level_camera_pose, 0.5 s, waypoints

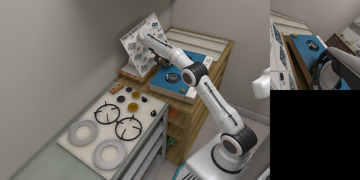R 139 870 1074, 0 100 0, 100 0 0, 11, tips 19 44 154, 25 88 156, 9 64 89, -14 61 79, -31 59 72. Base. Camera 942, -6 71 70, 100 8 0
R535718518500600500600500500011t500500500i500500500m500500500r500500500l500500500 B500500500

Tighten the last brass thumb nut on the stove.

R535718518500600500600500500022t504493501i498509500m499498515r500497511l501496509
